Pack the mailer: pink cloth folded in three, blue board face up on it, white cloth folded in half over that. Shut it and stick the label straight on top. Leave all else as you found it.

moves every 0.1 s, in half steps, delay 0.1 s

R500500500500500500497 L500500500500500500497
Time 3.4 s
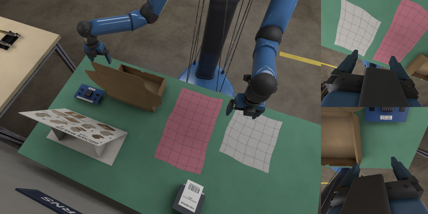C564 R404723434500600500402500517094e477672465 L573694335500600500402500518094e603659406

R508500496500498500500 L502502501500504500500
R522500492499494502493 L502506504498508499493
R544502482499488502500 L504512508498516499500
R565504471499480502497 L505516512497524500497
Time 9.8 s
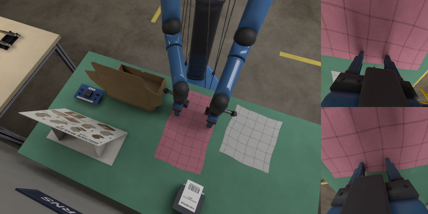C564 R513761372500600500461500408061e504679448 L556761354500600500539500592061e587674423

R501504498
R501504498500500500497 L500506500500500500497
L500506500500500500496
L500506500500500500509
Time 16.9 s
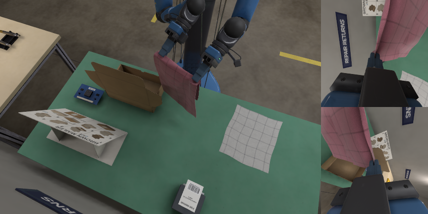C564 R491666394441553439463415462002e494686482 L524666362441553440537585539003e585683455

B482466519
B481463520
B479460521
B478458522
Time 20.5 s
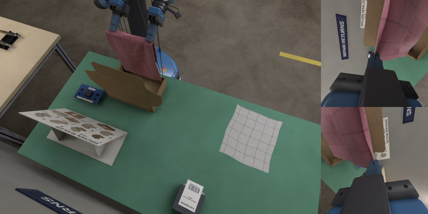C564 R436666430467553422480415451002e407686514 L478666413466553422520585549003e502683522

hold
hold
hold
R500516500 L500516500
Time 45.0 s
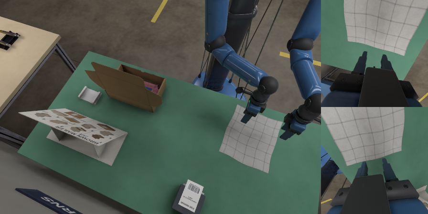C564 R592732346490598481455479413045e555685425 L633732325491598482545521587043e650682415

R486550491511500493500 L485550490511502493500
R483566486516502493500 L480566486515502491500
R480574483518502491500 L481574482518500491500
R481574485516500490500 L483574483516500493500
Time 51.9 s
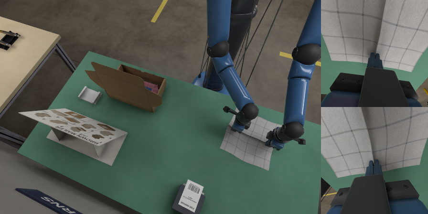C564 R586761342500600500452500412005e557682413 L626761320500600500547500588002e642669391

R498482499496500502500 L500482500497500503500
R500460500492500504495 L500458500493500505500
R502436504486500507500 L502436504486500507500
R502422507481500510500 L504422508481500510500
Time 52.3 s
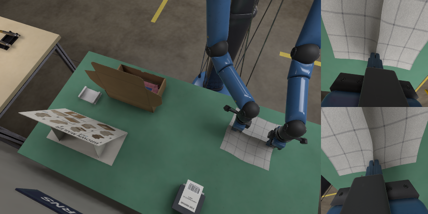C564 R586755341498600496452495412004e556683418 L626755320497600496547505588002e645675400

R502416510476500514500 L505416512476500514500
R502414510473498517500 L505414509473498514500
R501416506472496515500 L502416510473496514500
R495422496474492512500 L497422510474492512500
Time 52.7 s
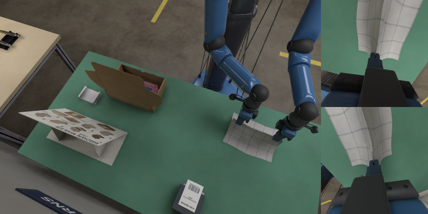C564 R587739343489597479454476414002e554685425 L627739322489597479546523586002e648681412

R483430483478484511500 L490430510477484509500
R472436474481478508500 L482436509479478506500
R466440469483472504500 L477440509483472504500
R462442464483470504500 L474442510483470504500
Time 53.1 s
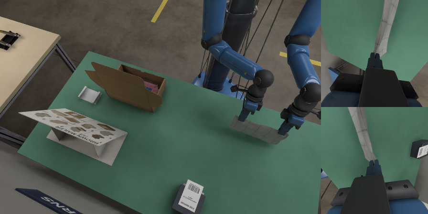C564 R583722340486591461466459415002e552686430 L625723324486591461534542584002e650684424

R462444461483470504500 L474442510483468504500
R464444462483470504500 L475444511486468504500
R467446465486470504500 L478446511486472504500
R473454470487474503500 L480454509487476503500
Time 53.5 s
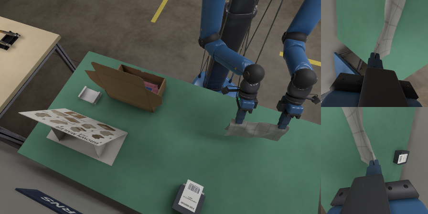C564 R574708331496584447491447416002e549686432 L619708327496584446509554584002e648685429

R479466478490482502500 L485468506492482501500
R487478487493490502500 L492480504496488502500
R494490495496496502500
L500498500
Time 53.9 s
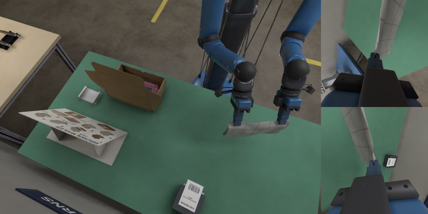C564 R570702327501581442501442419002e549686431 L616702328501581442499558581002e647685429

hold
hold
hold
hold
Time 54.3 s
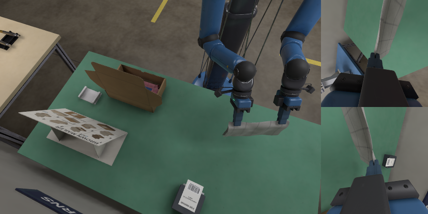C564 R570701327501581441502441419002e548686432 L616702328501581442498558581002e647685429

hold
hold
hold
B499499499
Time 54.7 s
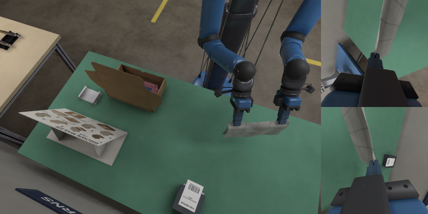C564 R570701327501581441502441419002e548686432 L616702328501581442498558581002e647685429

B498496498
L499498502 B495492495
B493487492
B490483490
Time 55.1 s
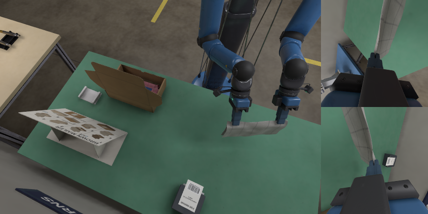C564 R568702328500581441501441419002e546686433 L614702328500581442499558581002e645685429

B487479487
B485475484
B483472482
B481469481
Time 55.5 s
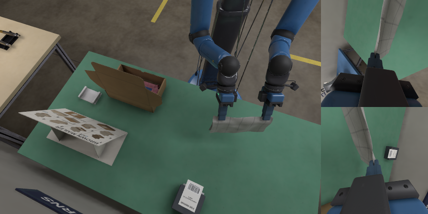C564 R550701336498581441497441419002e532686443 L596702334498581442503558581002e631685434

B479466479
B477463477
B476461475
L497498503497500500500 B475459474
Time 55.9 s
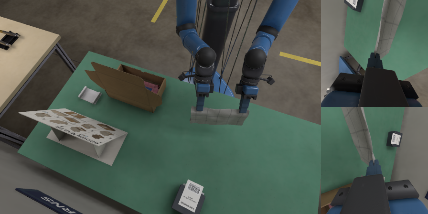C564 R526702349494581442492441420002e515686458 L572702344494581442508558581002e612685442

B474458473
B473457473
B473457473
B474457473
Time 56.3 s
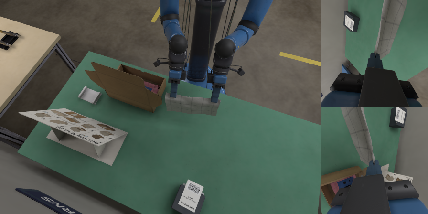C564 R497702367489581442485441421002e495686477 L542702359489581442515559579002e591685453

B474457473
B474458474
B475460475
B477462476
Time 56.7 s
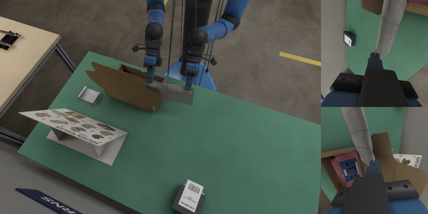C564 R470702388484581443478441422002e478686497 L515702376484581443522559578002e572685465

B478464477
L504500498 B480467479
B482470481
B483473483
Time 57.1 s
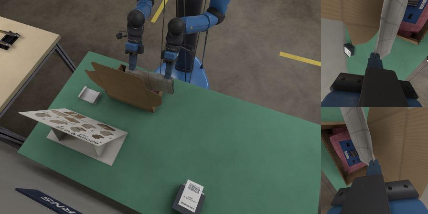C564 R450701406480581444473441424002e465686514 L493701391480581444527559576002e557685476

B486476485
B488480488
B491485491
B493489493
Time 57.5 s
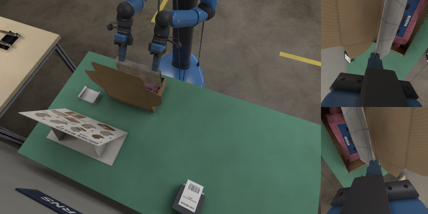C564 R437701419478581445470441425002e459686524 L480701402478581445530559575002e548685483

B496493496
hold
hold
hold
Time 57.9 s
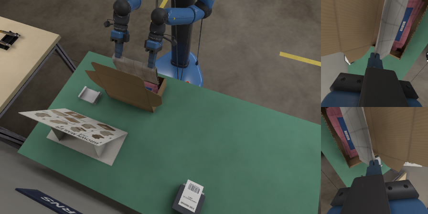C564 R435701422477581445469441425002e457686526 L477701404477581445531559574002e547685484

hold
hold
hold
hold
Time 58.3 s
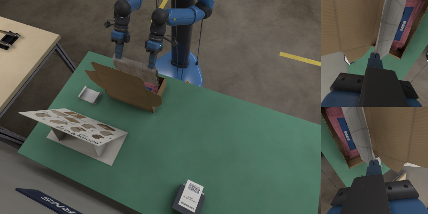C564 R435702421477581446469441425002e457686526 L478702404477581446531559575002e547685484

hold
hold
hold
hold
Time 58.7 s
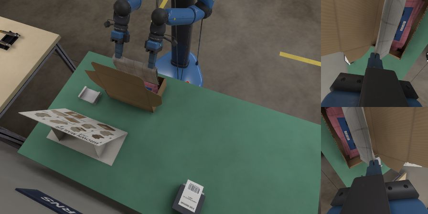C564 R435701422477581446469441425002e457686526 L478702404477581445531559575002e547685484

hold
R496508492 L496506492
R490518481 L490518481
R482530465 L482530465
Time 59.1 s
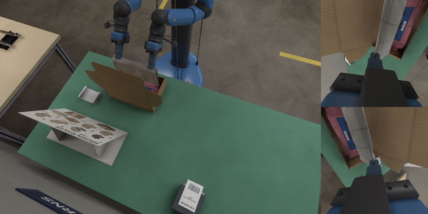C564 R434703420477581446469441425002e457686525 L477704402477581446531559575002e546685483

R475540451 L475540451
R472546446 L472548443
R471550445500502500500 L470550442500502500500
R472552446 L471550445
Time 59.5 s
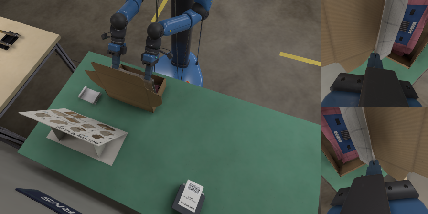C564 R429712410477581446469441425002e456685519 L471712392477581446531559575002e542684479

R474550453 L474548453
R485548474497500500500 L485548474497500500500
R499546502 L497546500
R513546531496500502500 L511544530496500502500
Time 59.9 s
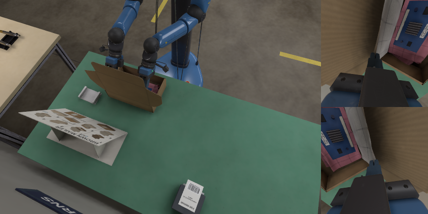C564 R424725402477581445469441426002e454684512 L467725384477581445531559574002e537681473

R522544552496500502500 L522544552
R524542556 L525544557
R522542552 L522542552
R518544544501500498500 L518544544501502498500
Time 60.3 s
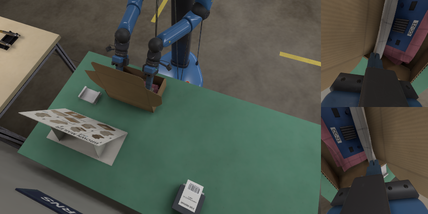C564 R429735413476579444469439427002e457686525 L472735395477579444531561573002e545685482

R516544537504500498500 L516544537504502498500
R515542536504500498500 L513542534504500498500
R514536533504500498500 L513538534504500498500
R511526525 L511526525
